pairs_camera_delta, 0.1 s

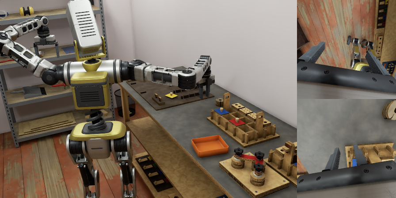R 324 -19 1799, 6 91 40, 86 -25 44, 36. L -607 -260 1877, 5 91 41, 100 -5 -2, 110. Base. Camera 1713, -6 -91 -41

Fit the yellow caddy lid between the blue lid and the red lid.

R: position x=-31 y=-13 z=+51 rotation rx=+0.4 ry=-2.0 rz=-0.4 | L: position x=+0 y=+0 z=+0 | base forward=+0 left=+0 turn_left=+0.0
